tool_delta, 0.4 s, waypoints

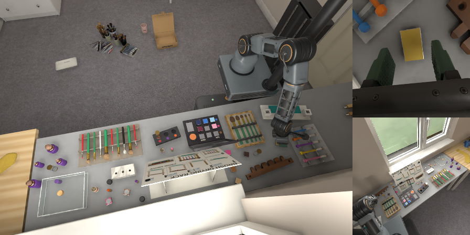R 608 961 322, 48 86 -15, -29 0 -96, 58. Base. Camera 1804, 1 90 43, 100 -1 0

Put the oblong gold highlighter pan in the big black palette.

R500499543499500501497 B500500500
